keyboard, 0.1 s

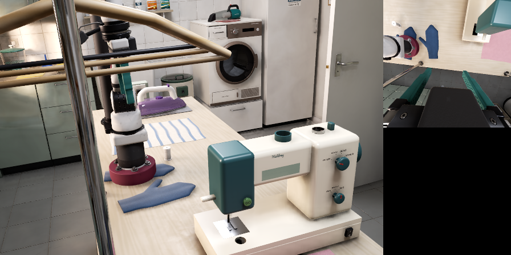R -175 230 865, 4 100 5, 33 3 -94, 80. Camera 1527, -2 36 93, 100 6 0

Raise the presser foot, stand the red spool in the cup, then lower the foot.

> d14 f12 s14 i1 q1 l2 x34
